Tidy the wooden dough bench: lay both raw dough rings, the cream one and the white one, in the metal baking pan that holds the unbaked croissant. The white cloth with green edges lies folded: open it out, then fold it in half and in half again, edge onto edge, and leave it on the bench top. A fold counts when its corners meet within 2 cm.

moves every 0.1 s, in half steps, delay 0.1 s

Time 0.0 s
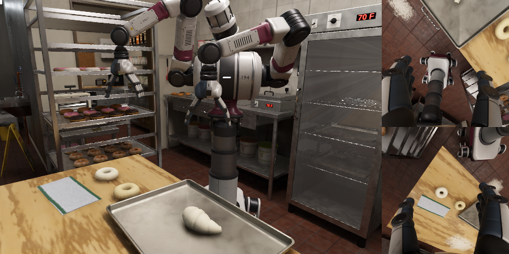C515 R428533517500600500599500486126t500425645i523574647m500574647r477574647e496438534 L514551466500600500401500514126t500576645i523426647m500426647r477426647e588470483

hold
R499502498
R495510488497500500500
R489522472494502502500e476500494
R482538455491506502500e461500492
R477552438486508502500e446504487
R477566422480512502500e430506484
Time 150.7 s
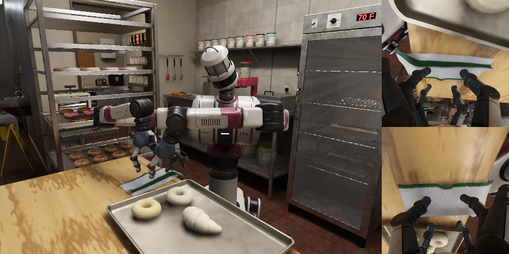C515 R454601485504600494566502575060t500461645i523601630m500538647r477602629e396563542 L469601469471593523433497425059t500539645i523398629m500463647r477397629e566546459

R498528501 L493530495
R498520501 L495522497
R500514500 L496514498
hold
R500502500
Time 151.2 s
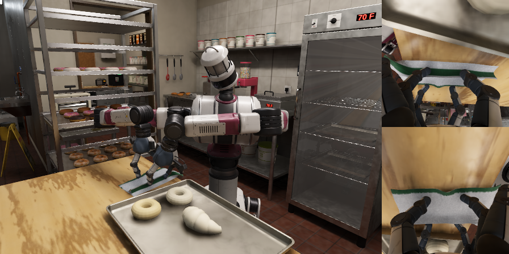C515 R453607485504600494566502575060t500461645i523601630m500538647r477602629e396565544 L468607468471593523433498425059t500539645i523398629m500463647r477397629e564550458

L500500500
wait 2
R500502500 L500502500
R500504500 L498504501
R500506500
hold
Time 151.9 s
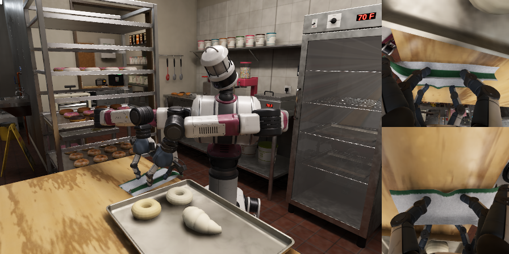C515 R453608485504600494566502575060t500461645i523601630m500538647r477602629e396565544 L467608468471593523433498425059t500539645i523398629m500463647r477397629e564551459

R500504500
hold
L500502500
hold
L502502499
L505502496
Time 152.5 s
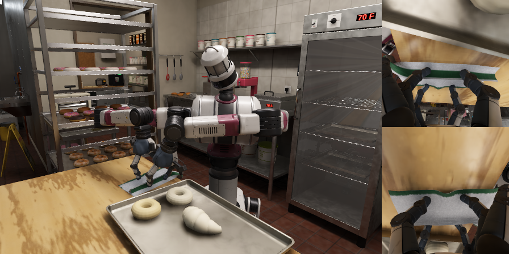C515 R453609485505600494566502575059t500461645i523601630m500538647r477602629e396565544 L467608468471593523433498425059t500539645i523398629m500463647r477397629e564551458

L508502493
L509502492
R500504500 L508504491
L508504491
R500502500 L508506491
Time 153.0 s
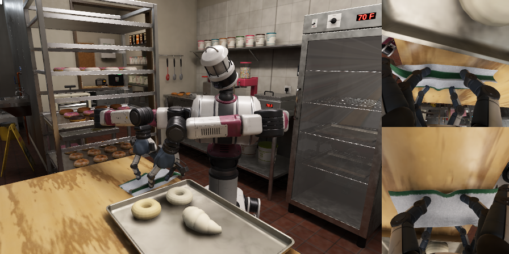C515 R453609485505600494566502575059t500461645i523601630m500538646r477602629e396565544 L469609467470593523433498425059t500539645i523398629m500462647r477397629e566551458

L511506491
L511506491m500499500
R500504500 L509506489
L508506491
hold
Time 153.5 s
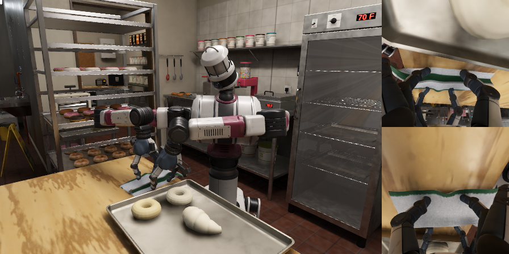C515 R453609485505600494566502575059t500461645i523601630m500538646r477602629e396565544 L471609464471593524434498425059t500539645i523398629m500462646r477397629e568551457

hold
Rm500501501
L500506500m500499501
Rm500502501
R499502498
R499498498 L499500498
R498494501 L500494500
R497486503 L497484503501502504500m500499501
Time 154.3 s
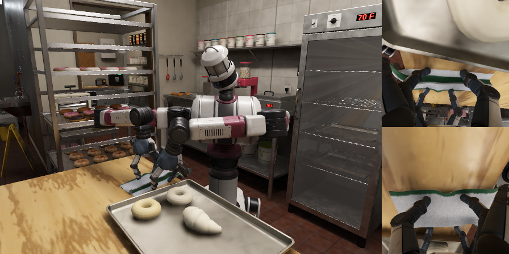C515 R453608485505600494566501575060t500461645i523601630m500539647r477602629e396565544 L472609464471593524433498425060t500539645i523398629m500462647r477397629e568551457

R494478505 L494472508
R492476507m500499500 L486470515504500505500m500501500
R491480508m500499499 L477474523505500506500
R491488508 L473484527505500506500
R492494507 L473494527504500505500
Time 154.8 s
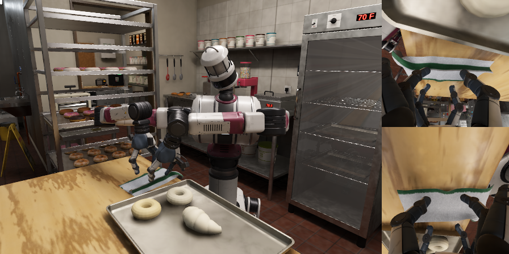C515 R452603486504600494566502575060t500461645i523601630m500538647r477602629e396564546 L468602468467591526433497426060t500539645i523398629m500462647r477397629e567550457

R494498505 L476506524504500505500
R495500504 L482514519
L489520509
R502500499 L497520503
R505502493 L505518496499500498500
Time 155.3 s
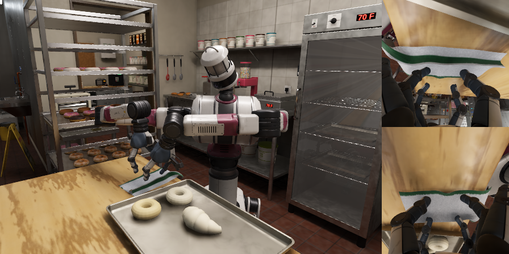C515 R450603487504600494566502575060t500461645i523601630m500538646r477602629e396563548 L463605472465589528433497426060t500539645i523398629m500462647r477397629e563551459

R509502489 L511512491497500497500
R514502488 L515508487496500495500
R515504487 L517504485495500494500
R514504488 L515502487495500494500
R511504491 L511502488496500495500
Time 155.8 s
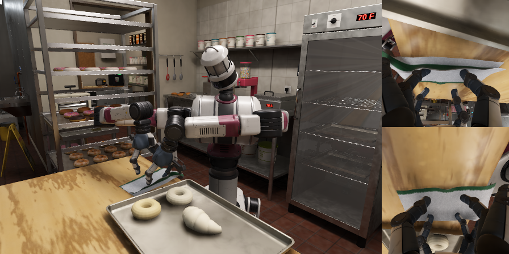C515 R454603484504600494566502575060t500461645i523601630m500538646r477602629e396563542 L467607469469592525433497426060t500539645i523398629m500462647r477397629e565551458

R508502493 L508502491496500495500
R505502496 L506502495
hold
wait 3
R500502500 L500498500
L500494500
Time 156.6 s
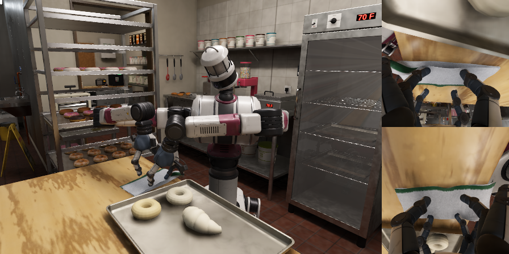C515 R455604483504600494566502575060t500461645i523601630m500538646r477602629e396564540 L468608468471593523433497426060t500539645i523398629m500462647r477397629e565550458

R502504499 L500492503
R502508499 L501490504502500499500
R499510498 L501492504
R499512498 L502496506
R499512498 L501502507
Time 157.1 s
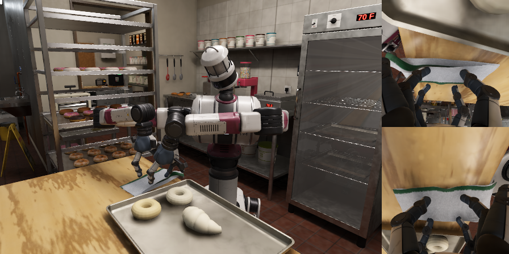C515 R455606483504600494566502575060t500461645i523601630m500538646r477602629e396564541 L468606469471593524433498426060t500539645i523398629m500462647r477397629e565549458

R500510500 L502504506
R500508500 L501506504
R500506500
L500502500
hold
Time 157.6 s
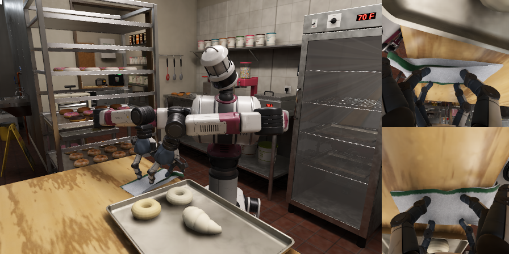C515 R455608483504600494566502575060t500461645i523601630m500538646r477602629e396564541 L469606470471593524433498426060t500539645i523398629m500462647r477397629e565549458

hold
R501502502 L501504502
R504506505 L503508503
R505508503 L503508503
R504508502
R501508502
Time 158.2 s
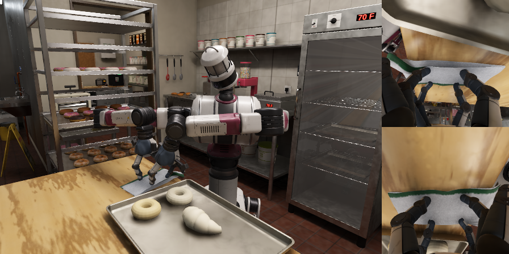C515 R455609483504600494566502575059t500461645i523601630m500538646r477602629e396565541 L469608470471593524433498426060t500539645i523398629m500462647r477397629e566550458

R500506500m500501501 L498504501
hold
Rm500502502 L498504501
hold
Rm500503502 L498504501
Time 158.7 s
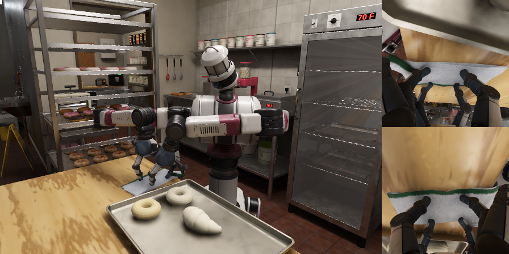C515 R456609484505600494566501575059t500460645i523601630m500537646r477602629e396565541 L469608471471593524433498426060t500539645i523398629m500462647r477397629e565550458

Rt500502500i500501499m500498501 Lt500498499m500503499
R500508500t500506499i500499501m500492499r500497503 L497504500t500494499i500504503m500509499r500504503
Rt500508499i500495504m500489499r500494505 Lt500498500i500499500m500503500r500500501
R499506498i500493506r500494505 L499504498m500500501r500499499
Rt500507499i500493506m500491499r500494505 Lt500498500m500502500r500498499
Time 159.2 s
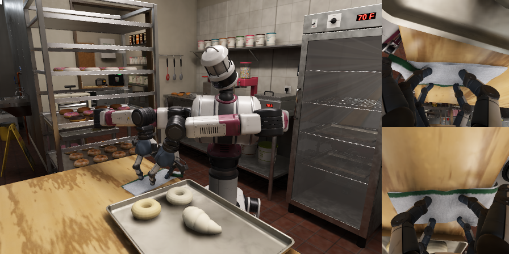C515 R456609484505600494566501575051t500463645i523599632m500532645r477600631e396565541 L469609471471593524433499426052t500536645i523400631m500466646r477400631e565551458

Rt500505500i500494505m500495500r500494505 L499506498t500494499i500503503m500508499r500503502
Ri500497502m500497501r500494504 Li500506505m500509499r500506505
R500506500i500501499m500500501r500499501 Li500506505r500506505
Ri500503497r500502498 Lt500495500i500506505m500507500r500506505
Rt500500501i500506495m500503501r500506495 L499506498t500497500i500506505m500504500r500506505
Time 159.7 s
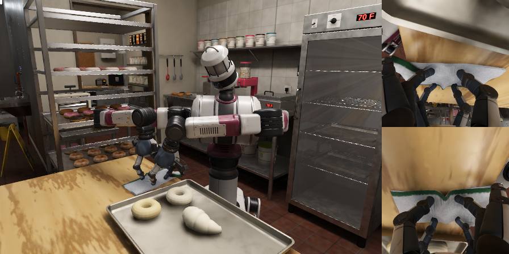C515 R456609484504600494566502575040t500468644i523592637m500526645r477593637e396565541 L469609471471593524433499426042t500532644i523403634m500472645r477403634e565551458

Rt500498501i500509493m500505502r500507494 Lm500502501r500507505
Ri500508493m500506502r500510492 Li500501500r500503502
Rm500507502 Li500497497m500500501r500499499
Rt500498500m500508502r500507494 Li500495496r500497497
R499506498t500497500m500509502r500503497 Lt500500501i500493495m500499501r500495497
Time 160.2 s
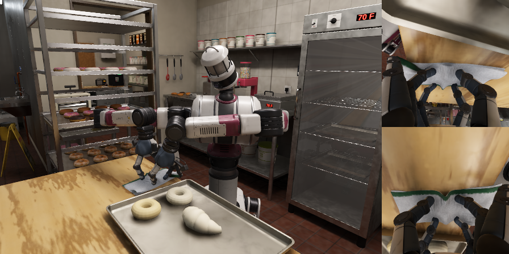C515 R456609484504600493566502575041t500468645i523599632m500527645r477601631e396565541 L469609471471593524433499426038t500530644i523408638m500474645r477408638e565551458

Ri500502498m500510502 Li500493494r500495497
Rm500510502 Li500494495r500496497
Ri500502498m500510502 Lr500496497
Rt500501500i500505496m500500501 Lm500499501
Rt500505500i500503497m500493500r500496503 Lt500501500i500498498m500498501r500496497
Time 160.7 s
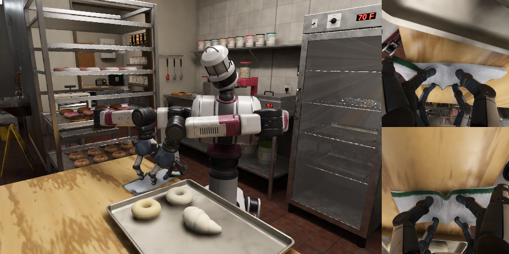C515 R456609483504600494566502575046t500466645i523597634m500530645r477603629e396565541 L469609471471593524433499426039t500530645i523400632m500473645r477402633e565551458

Rt500507499i500499501m500490499r500494505 Lt500502500i500498498m500497501r500497497
Ri500495504r500494505 Li500498498
Rt500507499i500494504m500492499r500494505 Lt500499500i500498498m500499501r500498498
Ri500495504m500496500r500494505 Lt500497500i500499500m500502501
R500506500t500504500m500499501r500493505 Lt500494499i500504504m500507499r500499499
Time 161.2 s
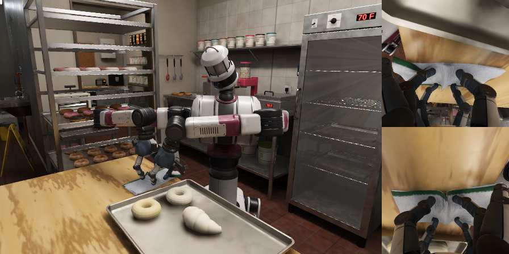C515 R456609483504600494566502575032t500471644i523594637m500521644r477596634e396565541 L469609471471593524433499426040t500530645i523398630m500473645r477401632e565551458

R500508500i500498501m500501501r500494504 Lt500494499i500506505m500508499r500504503
Ri500502498m500502501r500498501 Li500508506m500506499r500506505
Rt500501501i500504497r500501499 Li500506505
Rt500500501i500503497m500503502r500504497 L499506498t500498500i500506504m500501501r500500499
Ri500503498r500505496 Lt500499500i500504503m500499501r500497498
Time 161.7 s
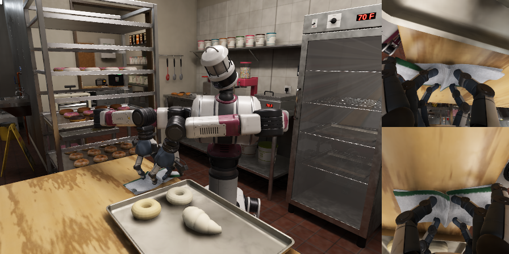C515 R456609483504600493566502575028t500474644i523592637m500519645r477590639e396565541 L469609471471593524433498426030t500526644i523405635m500478645r477407637e565551458

Ri500503497r500506496 Li500499499r500496497
Ri500504497r500505496 Li500497498m500498501r500494495
Ri500504497r500504497 Lt500500501i500496497
Rr500503498 Lt500501501i500496497r500496496
Ri500502498 Li500496497r500495496
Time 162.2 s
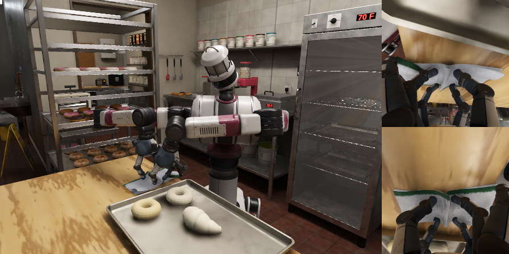C515 R456609483504600493566503575028t500474644i523598633m500519645r477598633e396565541 L469609471471593524433498426030t500526644i523405635m500478645r477405636e565551458

Ri500501499r500501499 Li500497497
Li500498498r500496497
Ri500502499r500501499 Li500498498r500497497
Rt500501501i500503497r500504497 L499508498t500499501i500495496m500499502r500496497
Rt500501500i500502498m500500501r500503498 Lt500498500i500497497m500501501
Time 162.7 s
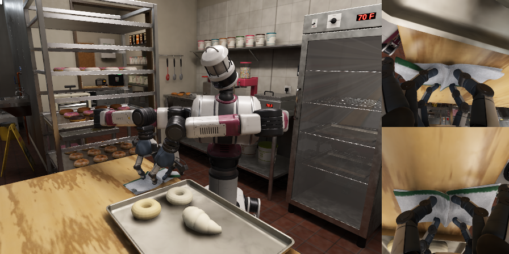C515 R456609483504600493566503575028t500474644i523601631m500519645r477600631e396565541 L469609471471593524433498426030t500526645i523401632m500478645r477401632e565551458

Rt500504499i500499501m500495499r500498501 Lt500495499i500501501m500506499r500501501
R499508498t500508498i500497503m500490497r500494505 Lt500491497i500506505m500511497r500506505
Ri500495504m500490497r500492507 Li500506505r500508506
Rt500507498i500493505r500494505 L500506500t500493498i500506505m500508498r500508506
Rt500506499i500493505m500495499r500496503 Lt500494499i500506505m500506499r500507505
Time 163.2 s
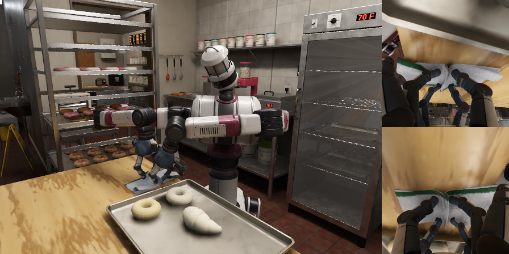C515 R455609483504600493566503575016t500478643i523597634m500512643r477595636e396565541 L469609471471593524433498426017t500520643i523403634m500485643r477404634e565551458

R500506503t500505500i500493505r500496503 L500506500i500507505r500507504
Ri500493504m500497500 L498506501t500495500i500507504m500504500r500507504
R501508502t500505500m500496500r500498501 Li500504503r500507504
Ri500496502 L498508501t500495500i500505503m500503500r500507504
Rt500506499i500495503m500495499 Lt500495499i500506503m500504499r500507503
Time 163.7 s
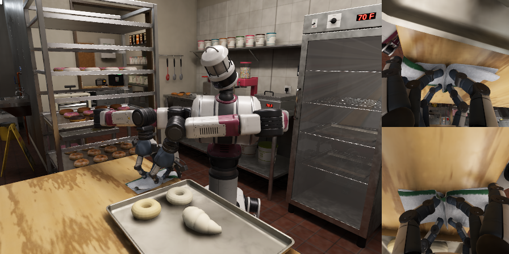C515 R456609483504600493566503575010t500481643i523586641m500509643r477589640e396565541 L468609471471593524433498426009t500516643i523411640m500489643r477415642e565551458

Ri500494503r500497502 Li500502501
Ri500495502m500494498r500495503 Lt500496500i500503501m500502500r500504502
Rr500496502 Lt500497500i500504502m500501501r500501501
Rt500507498i500497501r500498501 Lt500498500i500503501m500500501r500498499
Ri500497501r500498501 Li500502501m500499501r500495498
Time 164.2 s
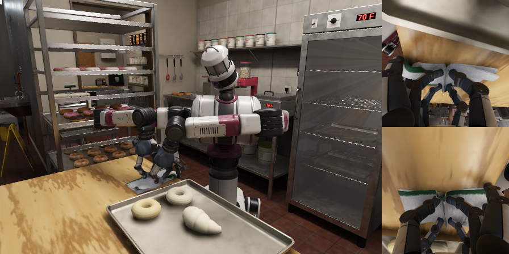C515 R456609483504600493566503575009t500481644i523581644m500508643r477584642e396565541 L468609471471593523433498426009t500516644i523415642m500489644r477421645e565551458

Rr500497501 Lt500499500i500498499m500498501r500492496
Li500495497m500497501r500491495
R499508498503500497500t500506499i500499501m500495499r500499500 Lt500500501i500493496m500497502r500491494
R499506498508500493500t500504500i500508496m500500501r500508495 Lt500501501i500492495m500497502r500491494
R499504498512500489500t500501501i500518490m500506502r500514492 Li500493495m500497502r500492495
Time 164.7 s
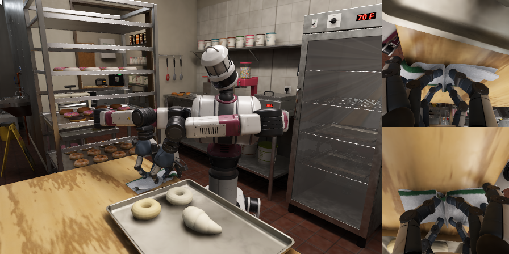C515 R455609483505600494566501575010t500481643i523579644m500509644r477582643e396565541 L468609471470593523433497426010t500516644i523410639m500488645r477410639e565551458

R499506498514500488500t500499501i500518489m500508502r500513492 Li500494495r500493495
R500506500512500489500t500497501i500513491m500511502r500513491 Li500495496
R501506504t500496501i500507494r500509493 Li500496497r500497497
R502506506t500493502m500506501r500507494 Li500497498
R502504506t500493502i500504496m500503500 Lr500498498
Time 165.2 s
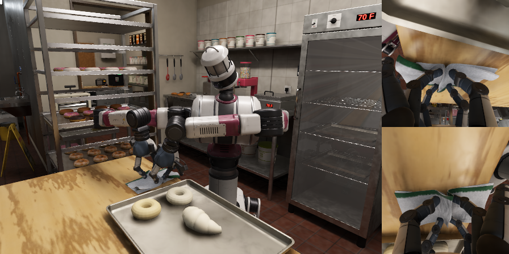C515 R456608484512599501566491574022t500480644i523599633m500520647r477601631e396565541 L468609471471593524433498426010t500516644i523402633m500488645r477402633e565551458

R504504505t500491502m500504500 Li500499499r500498499
R504506505t500491501r500502498 Li500499499
Rt500492501i500502498
Rt500493501 Lr500500499
R498506501501498502500
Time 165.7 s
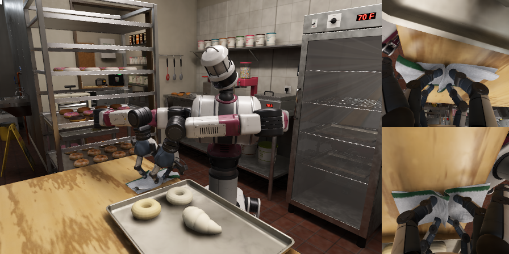C515 R457608485512599501566491574032t500474645i523598633m500524647r477601631e396565541 L468609471471593523433498426010t500516644i523400631m500488645r477399631e565551458

R498508501495498507500i500505495r500503497 Lr500499499
R501508502489500509500
R500508500488500511500
R500508500491500508500
hold
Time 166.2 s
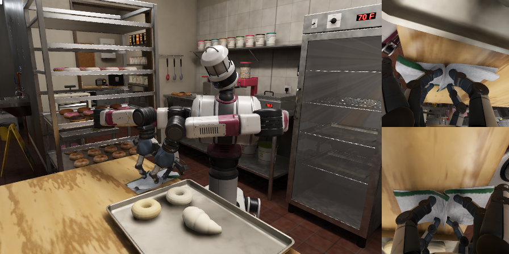C515 R457609485504600494566501575036t500471645i523598633m500525646r477601631e396564541 L468609471471593523433498426010t500516644i523400631m500488645r477401632e565551458

Rt500501500m500497500r500502498
Rt500506498i500503498m500492498r500499500
Rt500508498i500498501m500490498r500496504
Rt500508498i500495504r500494505
Rt500505499i500494505m500496499r500495504
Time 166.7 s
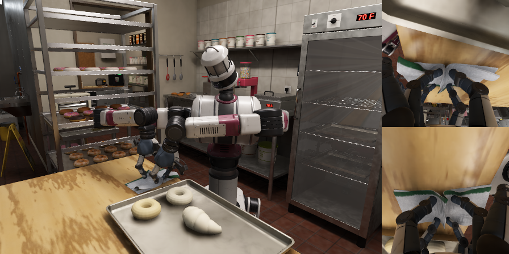C515 R457609485504600493566503575026t500474644i523597634m500518645r477597634e396564541 L468609471471593524433498426010t500516644i523400631m500488645r477401632e565551458

Rt500503500i500493505m500499500 Lm500497501
Ri500499501m500501501r500499500
Rt500501501i500502498m500502501r500502498
Ri500507495m500502501r500504497
R498504501500500500500t500500501i500504497m500502501r500504497
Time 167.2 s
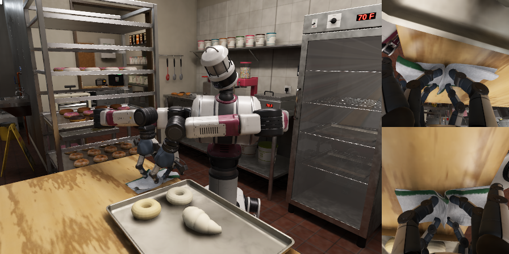C515 R457609485504600493566503575022t500477644i523591638m500516645r477591639e396564541 L468609471471593523433498426011t500516644i523400631m500487645r477401632e565551458

R498506501498500501500t500499500i500507494m500504501r500504497
R500508500t500498500i500507494m500506501r500505496
Ri500507494m500507501r500506495
Rt500500501i500505495m500506502r500506495
R497508497r500505495
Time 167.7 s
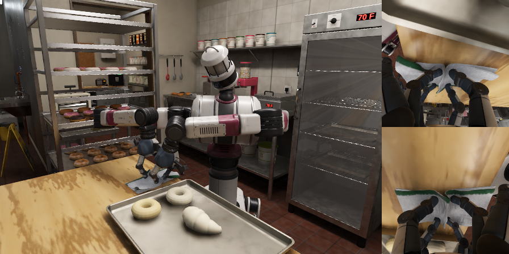C515 R457609485503600492566504575024t500476644i523600631m500518645r477599633e396564541 L468609471471593523433498426011t500516644i523400631m500487645r477401632e565551458

Rt500499501m500502502r500503497
R495508497t500502500i500499501m500496500r500499500
R496508495t500505499i500497503m500492499r500497503
R496508495i500494505r500495504
R496508495t500504499i500494505m500493499r500494504
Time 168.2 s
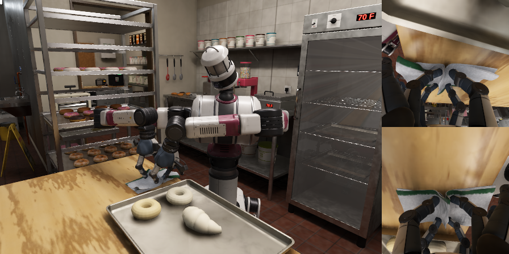C515 R456609484503600492566504575018t500480644i523600631m500515645r477597634e396564541 L468609471471593523433498426011t500516644i523400631m500487645r477401632e565551458

R495508497t500504499i500494505r500494504
Ri500493505m500495499r500494504
Rt500504500i500493504m500495499r500493504
R499506498i500493504r500493504
Ri500493504r500494503
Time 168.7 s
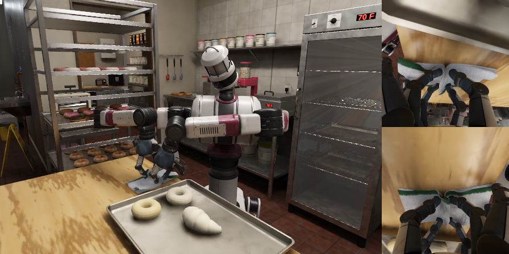C515 R456609484503600492566504575013t500482643i523590638m500513644r477587641e396564541 L468609471471593523433498426011t500516644i523400631m500487645r477401632e565551458

Rt500504500i500494503m500495499r500494503
Ri500494503r500495503
Rt500504499i500495503m500494498r500495502
Rm500495499r500497501
Rt500502500m500496500r500500499
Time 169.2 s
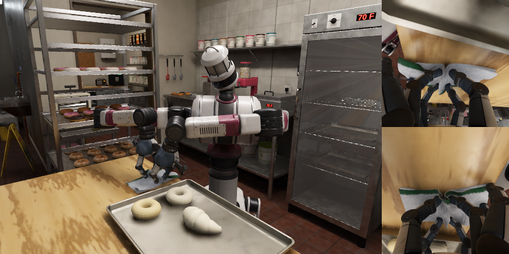C515 R456609484503600492566504575010t500484643i523584642m500512645r477579644e396564541 L468609471471593523433498426011t500516644i523400631m500487645r477401632e565551458

Rt500501500i500499501m500498500r500503498
Ri500502499m500499500r500506497
Rt500507498i500505498m500490496r500508496 Lt500495499i500501501m500506499
Rt500515494i500503498m500478489r500506497 Lt500487495i500505504m500517492r500501501
Rt500521490i500498501m500470482r500500501 Lt500479491i500506505m500528485r500504503
Rt500519491m500473484r500495503 Lt500478489i500506505m500528483r500506505
